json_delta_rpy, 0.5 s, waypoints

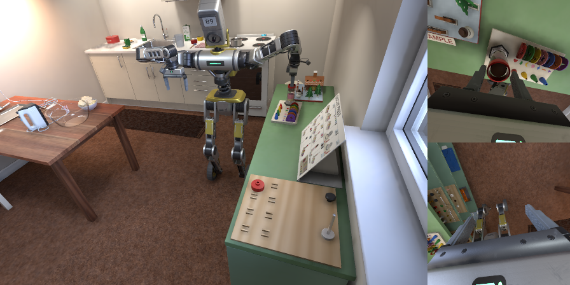R 373 -155 306, 0 0 -100, 0 -100 0, 110. L -71 472 176, 0 0 -100, 100 -1 0, 53. Base. Camera 1507 512 831, -75 -31 -59, -32 94 -10

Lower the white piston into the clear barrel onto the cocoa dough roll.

{"left": {"position": {"x": 0.4, "y": 2.0, "z": 8.5}, "rotation": {"roll": 0.3, "pitch": -0.1, "yaw": -0.2}}, "base": {"forward": 0.2, "left": 0.0, "turn_left": 0.0}}
